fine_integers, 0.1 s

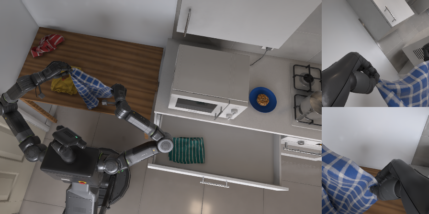R 484 -144 1138, 32 56 -77, 95 -12 30, 0, tips 14 41 124, 21 51 126, 3 47 125, -13 47 122, -28 49 109. L 499 76 1271, 47 -52 -71, -49 52 -70, 0, tips 15 -51 119, 17 -57 125, 3 -53 124, -12 -49 122, -27 -52 109. Base. Camera -52 -452 2441, 34 0 -94, 14 -99 5
48387,-14354,113833,-19980,-19477,-9707,0,1409,4150,12435,2108,5062,12573,326,4666,12504,-1270,4677,12168,-2773,4889,10916,49867,7612,127078,-9793,24924,-10310,0,1480,-5115,11924,1703,-5715,12535,309,-5261,12355,-1239,-4937,12192,-2735,-5204,10910,0,0,0

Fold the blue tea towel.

48654,-15741,117392,-20772,-20196,-10057,0,2022,7868,10308,1873,2794,11391,519,3611,11877,-1270,4670,12168,-2777,4882,10916,50079,7994,128441,-11452,23692,-10287,0,1963,-7263,10638,1992,-3568,11586,460,-4626,12060,-1240,-4932,12193,-2740,-5198,10910,4,-2,2
